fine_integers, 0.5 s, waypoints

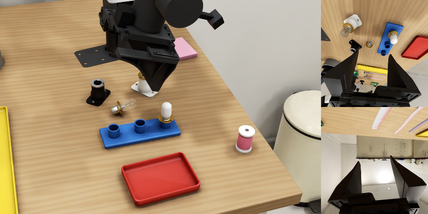R 281 -300 128, 84 2 -55, -14 98 -17, 75. L 296 261 101, -11 -29 -95, 98 -18 -5, 75. Camera 907 -44 572, -69 37 -63, 45 89 3
28064,-29959,12845,-2517,21378,-1024,7500,29629,26128,10058,22646,18988,-4062,7500

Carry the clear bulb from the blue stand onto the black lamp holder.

28064,-29959,12844,-2516,21379,-1024,7500,29103,25442,9571,24672,16740,-5196,7500
